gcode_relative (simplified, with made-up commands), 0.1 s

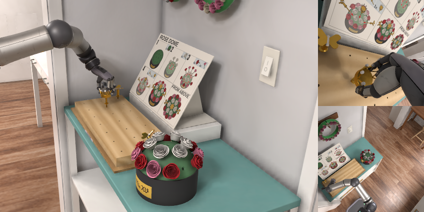R 557 -13 952, 0 0 -100, 71 -71 0, 28, tips 13 9 105, 13 63 105, 5 37 60, -9 34 54. Base. Camera 90 -1396 1503, 42 82 -39, 89 -45 3

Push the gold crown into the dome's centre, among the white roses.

G91 G1 X-0.1 Y-0.2 Z13.7 A0.0 B0.0 C0.0 S12.6
M100 (thumb) 0.0 1.0 -0.6
M100 (index) 0.3 -1.0 -0.3
